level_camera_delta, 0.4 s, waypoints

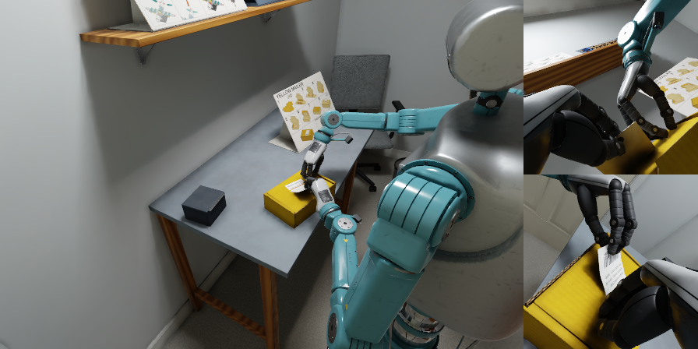R 161 649 849, -1 100 0, -74 0 -68, 6, tips 15 38 123, 21 58 124, 4 60 124. L 137 623 750, -30 52 80, 18 86 -48, 0, tips 16 -43 124, 21 -54 125, 4 -52 125. Base. Camera 734, -3 60 80, 100 5 0

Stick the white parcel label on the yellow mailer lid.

R501505500500500499508t500494501i500502501m500501501 L498491501504500502500t501486495i499508497m500504498
